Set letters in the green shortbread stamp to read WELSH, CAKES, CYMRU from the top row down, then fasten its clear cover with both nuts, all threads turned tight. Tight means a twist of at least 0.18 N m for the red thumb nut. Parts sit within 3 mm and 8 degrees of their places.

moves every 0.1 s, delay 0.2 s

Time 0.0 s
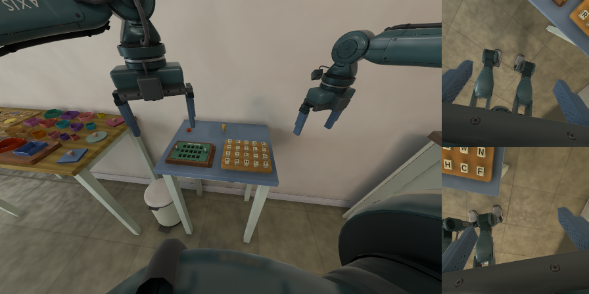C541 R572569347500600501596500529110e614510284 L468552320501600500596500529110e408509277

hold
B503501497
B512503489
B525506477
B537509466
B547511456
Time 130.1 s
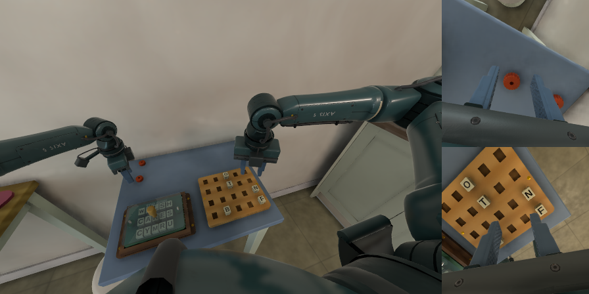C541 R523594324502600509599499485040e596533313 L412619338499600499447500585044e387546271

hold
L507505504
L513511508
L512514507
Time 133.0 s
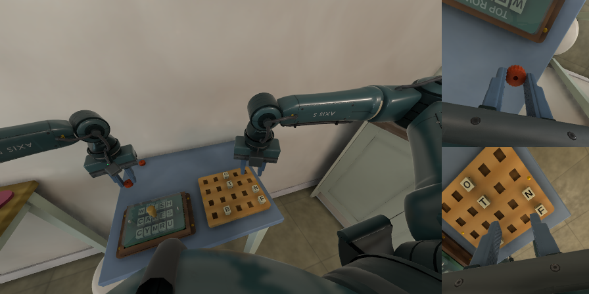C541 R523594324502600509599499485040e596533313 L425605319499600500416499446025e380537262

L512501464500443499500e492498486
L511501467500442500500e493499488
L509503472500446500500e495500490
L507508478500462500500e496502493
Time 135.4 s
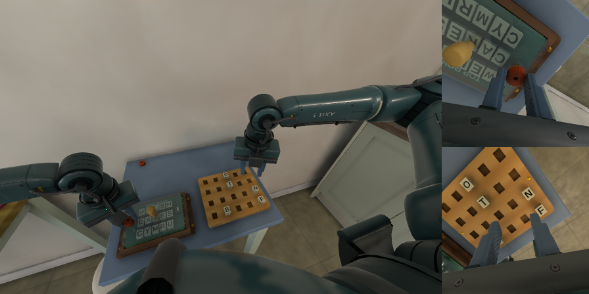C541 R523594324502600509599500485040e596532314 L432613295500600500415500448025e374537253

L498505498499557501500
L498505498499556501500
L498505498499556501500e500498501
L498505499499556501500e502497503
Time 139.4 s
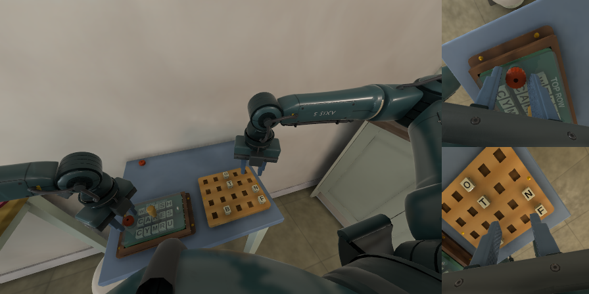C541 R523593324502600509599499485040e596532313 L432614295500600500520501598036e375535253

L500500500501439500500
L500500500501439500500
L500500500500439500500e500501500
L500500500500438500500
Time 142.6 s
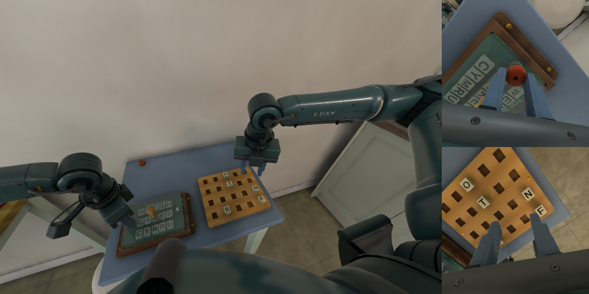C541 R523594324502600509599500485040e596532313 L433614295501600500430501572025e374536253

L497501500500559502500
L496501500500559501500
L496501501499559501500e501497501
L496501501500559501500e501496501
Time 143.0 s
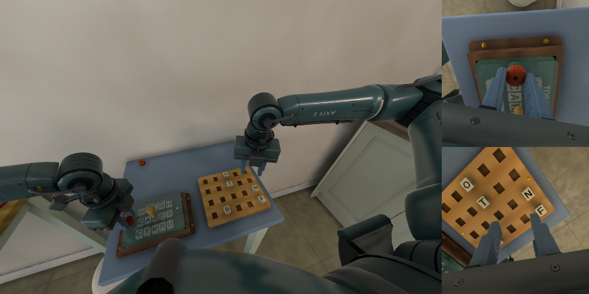C541 R523593324502600509599500485040e596532313 L433614295501600500509500600025e375535253

L497501501500559501500e501497501
L497501500500559501500
L497501501500559501500
L497501501500559501500
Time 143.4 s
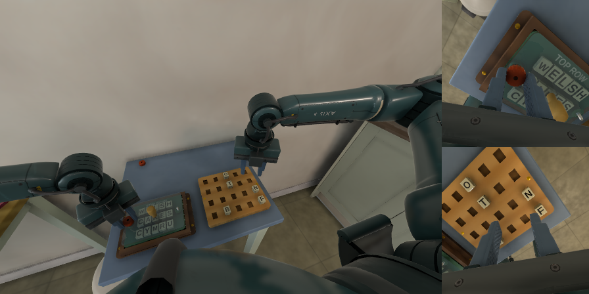C541 R523594324502600509599500485040e596532313 L433614295501600500581500558025e375534253

L498501501500559501500e502496502
L498501501500559501500
L498501501500559501500
L499501501500546501500
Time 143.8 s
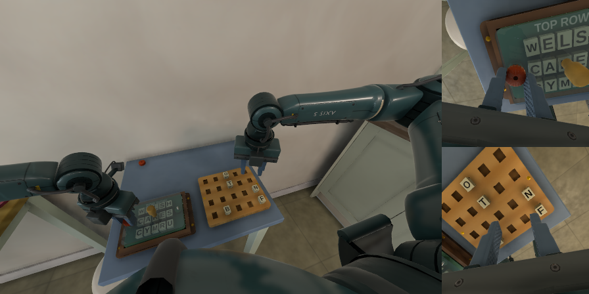C541 R523593324502600509599500485040e596532313 L433614295501600500597499476025e375534253

L499501501500524501500
hold
hold
hold
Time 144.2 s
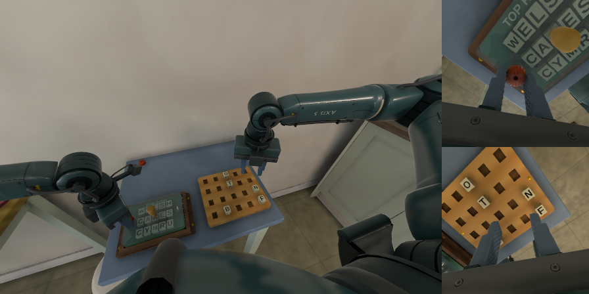C541 R523593324502600509599500485040e596532313 L432614295500600499572499430025e375534253

L499501500500499501511
hold
hold
hold
L501499500500487500500
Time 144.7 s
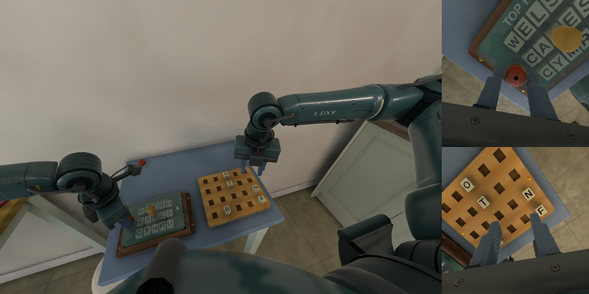C541 R523593324502600509599499485040e596532313 L432614295500600499572500430036e375534253

L500499500500463500500e501498501
L500500500500445500500
L500500501501439500500
L500501500501438500500e500501500
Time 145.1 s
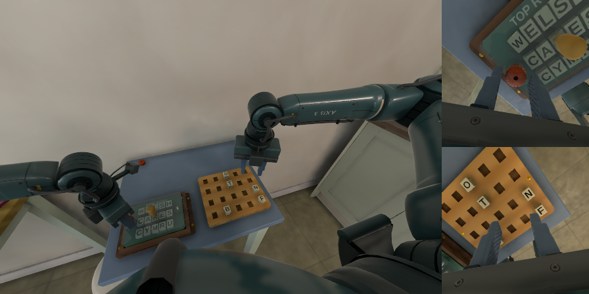C541 R523593324502600509599499485040e596532313 L432614295500600499586500449036e375533254

L500500500501438500500
L500500500500439500500
L500500500500439500500
L500500500501438500500e499500499
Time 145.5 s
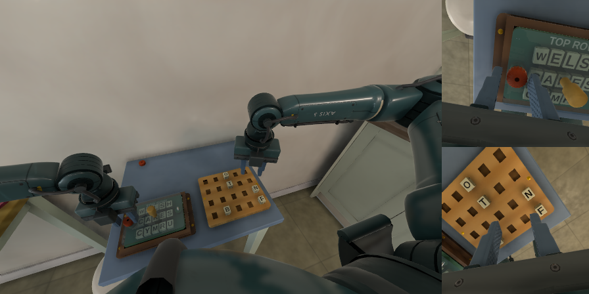C541 R523594324502600509599499485040e596532313 L432615295500600500594500535036e375534254

L500500500501438500500
L500500500501438500500
L500500500500438500500e499501499
L500500500500439500500
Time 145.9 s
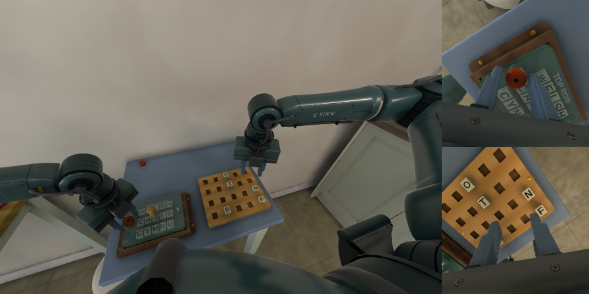C541 R523594324502600509599499485040e596532313 L432615295500600500532500595036e375535253

L500500500500439500500
L500500500501439500500e501501500
L500500500501438501500
L501500500500438500500
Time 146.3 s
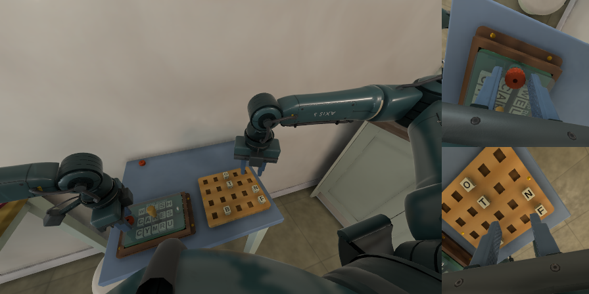C541 R523594324502600509599499485040e596532313 L432614295500600499446501584036e375536253

L501500500500439500500
L499500500500439500500e501500501
L500500500501438500500
L500500500501438501500
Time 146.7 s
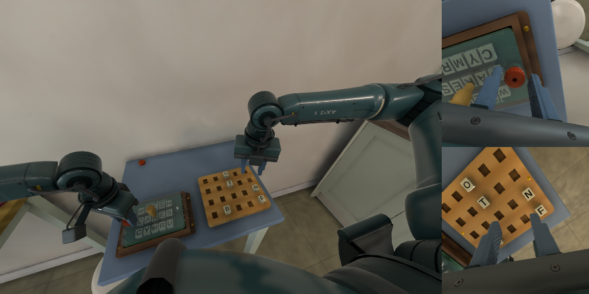C541 R523593324502600509599500485040e596532313 L432614295500600499401500511036e375536253

L500501500500439501500
L500500501501439500500e500501500
L500500500501438500500
L500500499501438500500
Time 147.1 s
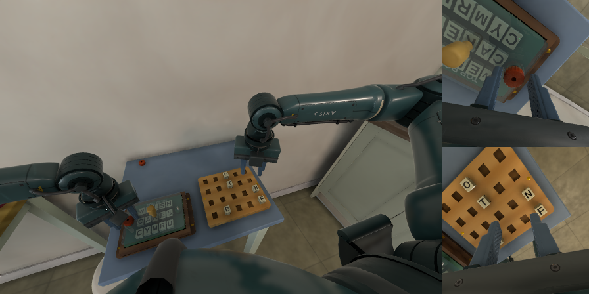C541 R523593324502600509599499485040e596532313 L432614295499600499429499429036e375538253

L500500500500438500500e500502500
L500500500500453500464
L500500500500479500500
L500500500500502500500
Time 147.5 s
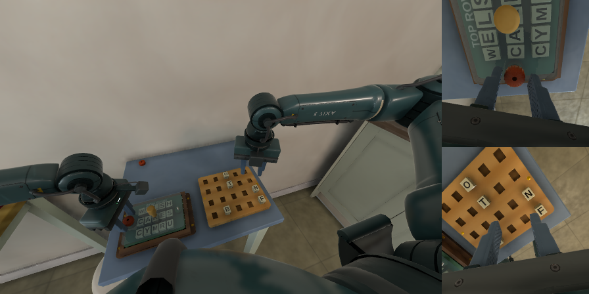C541 R523593324502600509599499485040e596532313 L432614295500600499511500401036e374539253

L500500500500516500500
L500500500500530500500
L500500500500545500500e500496500
L500500500499555500500
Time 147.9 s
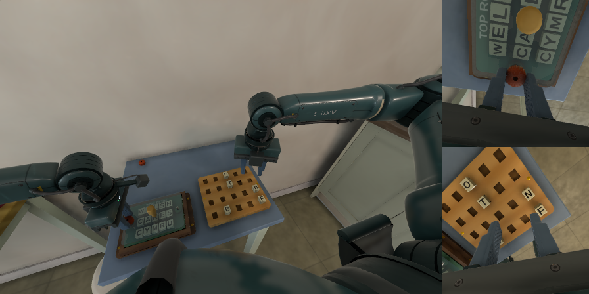C541 R523593324502600509599499485040e596532313 L432614295500600499520500402025e374538253

L500500499499558500500
L500500499499559500500e501497501
L500500499499560500500
L499500499499560500500
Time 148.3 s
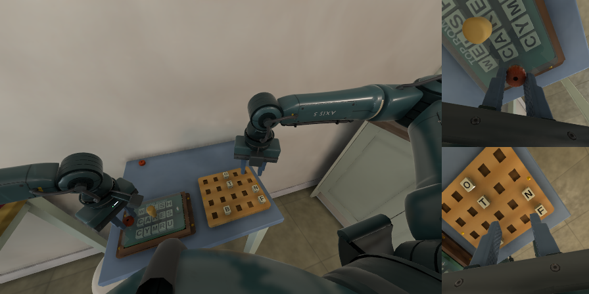C541 R523593324502600509599499485040e596532313 L432614295500600500449500414025e374538253

L499500499499559501500
L499500499499559501500e500496501
L499500499498559501500
L498500499499559501500
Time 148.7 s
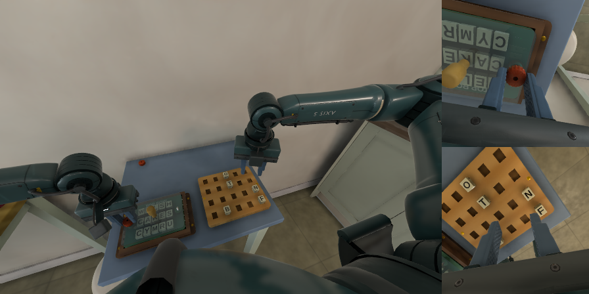C541 R523593324502600509599499485040e596532313 L433614295500600500402500482025e374537253

L498500499499559501500e500497500
L498500499499559501500
L497500499499560501500
L497500499499560501500e501496501
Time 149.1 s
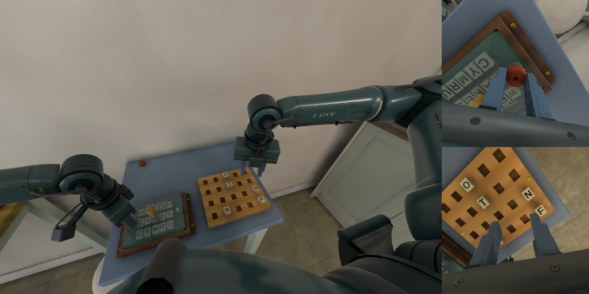C541 R523594324502600509599499485040e596532313 L433615295501600500422501563025e374537253

L497500500499559501500
L497500500499559501500
L497500500500559501500e502497501
L497500500500559501500
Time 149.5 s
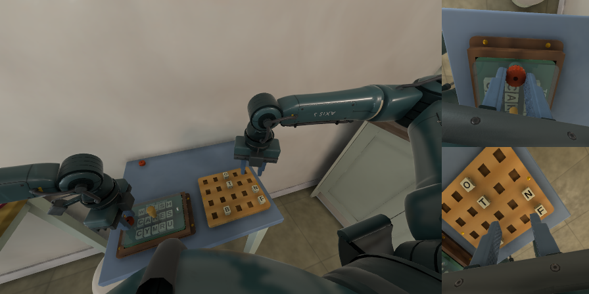C541 R523594324502600509599500485040e596532313 L433615295501600500498500600025e375536253

L497500501500559501500
L497500501500558501500
L497500501500559501500e501496501
L497500501500559501500
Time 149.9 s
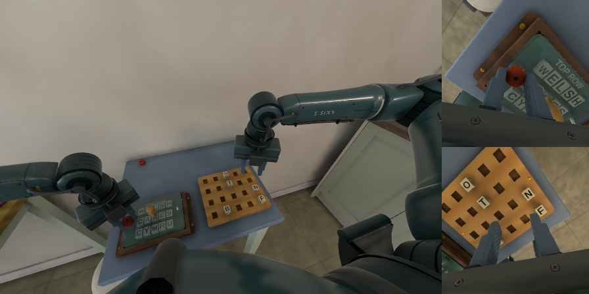C541 R523593324502600509599500485040e596532313 L433614294501600499574500567025e375534253

L498500501500559501500
L498500501500559501500e502497502
L498500501500559501500
L499500501500547501500
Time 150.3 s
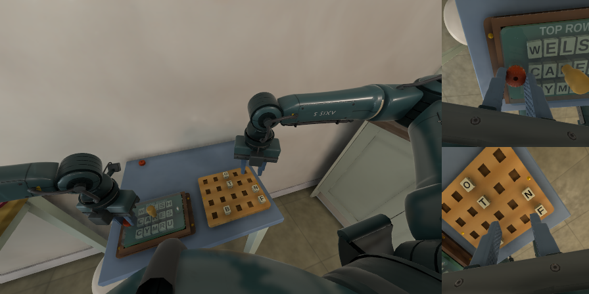C541 R523593324502600509599500485040e596532313 L433614294501600499599499488025e375534253

L499500501500524501500
hold
hold
L499500500500500501511
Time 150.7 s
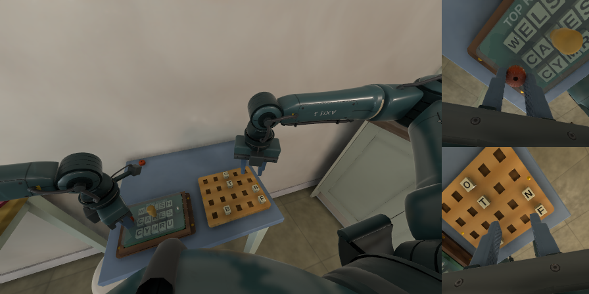C541 R523593324502600509599499485040e596532313 L433614295500600499573499431025e375533254

hold
hold
hold
L500500500500495500500
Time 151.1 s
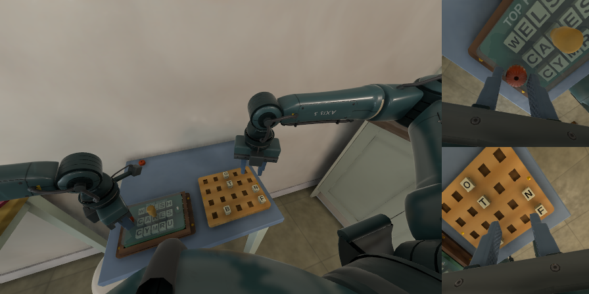C541 R523593324502600509599499485040e596532313 L432614295500600499572500431036e375533254

L500500500500475500500
L500499500501453500500e499499499
L500499500501441500500
L500500500501439500500
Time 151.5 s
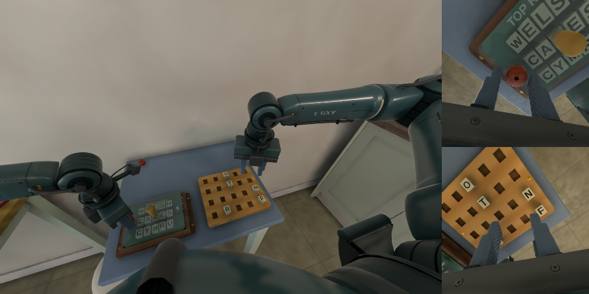C541 R523593324502600509599499485040e596532313 L432614295500600499581500442036e375534254

L500501500500438500500e501501501
L500500500500438500500
L501499500501439500500
L500500500501439500500
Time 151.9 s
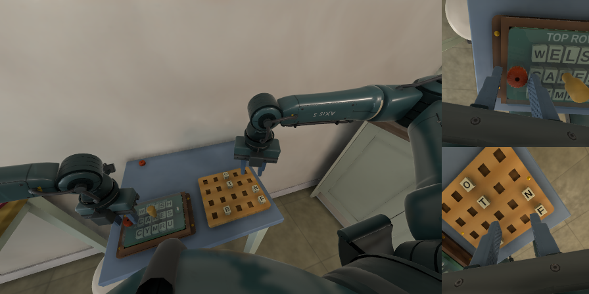C541 R523594324502600509599499485040e596532313 L432614295500600499597501525036e375534254

L500500500500438500500e500501500
L500500500500438500500
L500500500501439500500
L500500500501439500500e499501499
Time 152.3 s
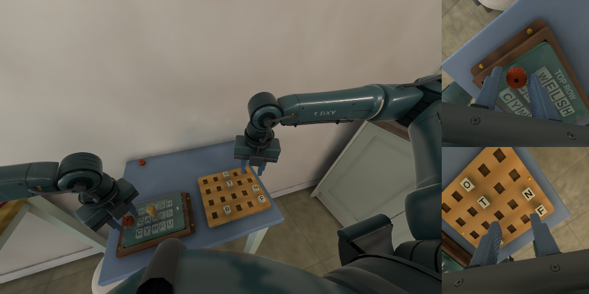C541 R523593324502600509599499485040e596532313 L432614295500600499541501591036e375535253

L500500500501439500500
L500500500501438500500
L500500500500438500500e500501500
L500500500500439500500
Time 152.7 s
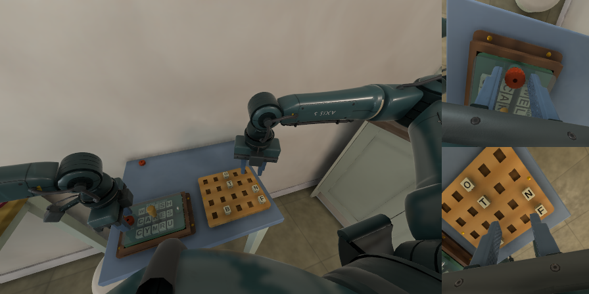C541 R523593324502600509599499485040e596532313 L432614295500600500456500590036e375536253

L500500500500439500500
L500500500501439500500e499501499
L500500500501439501500
L501500500500439501500
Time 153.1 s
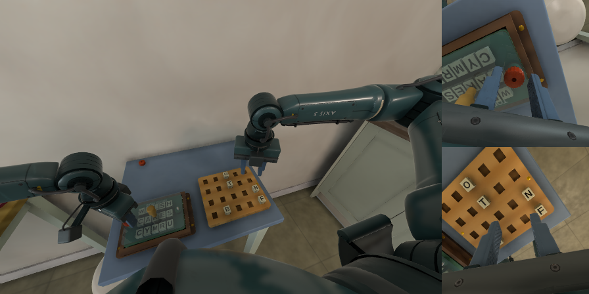C541 R523593324502600509599499485040e596532313 L432614295500600499402500522036e374537253

L500501500500438500500e500501500
L500500500501438500500
L500500500501439500500
L500500500501439500500
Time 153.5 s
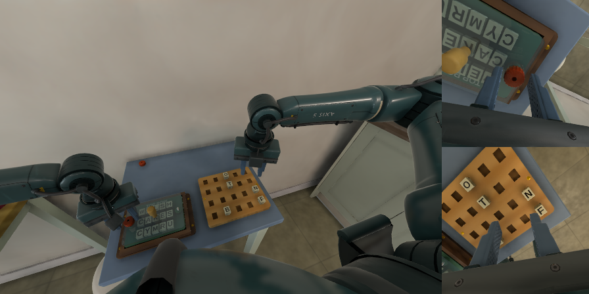C541 R523594324502600509599499485040e596532313 L432615295500600499422499438036e375538253

L500500500500438500500e500502500
L500500500500443500464
L500500500500466500500
L500500500500491500500
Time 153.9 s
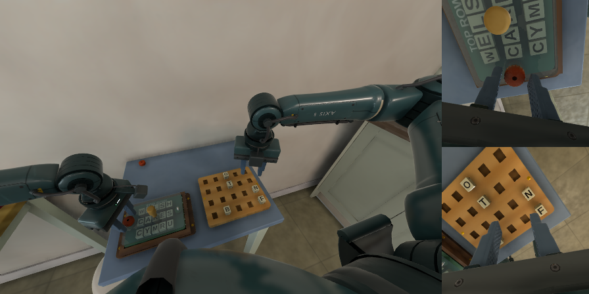C541 R523594324502600509599499485040e596532313 L432614295500600499499499400036e374539253

L500500500500510500500
L500500500500522500500
L500500500500537500500e501496501
L500500500499550500500
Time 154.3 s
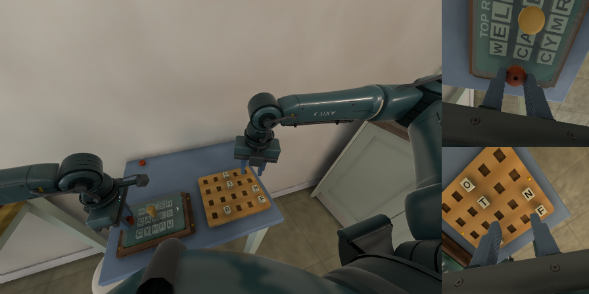C541 R523593324502600509599499485040e596532313 L432614295500600499523499403025e374539253

L500500500499557500500
L500500499499559500500e501496501
L500500499499560500500
L500500499499560500500
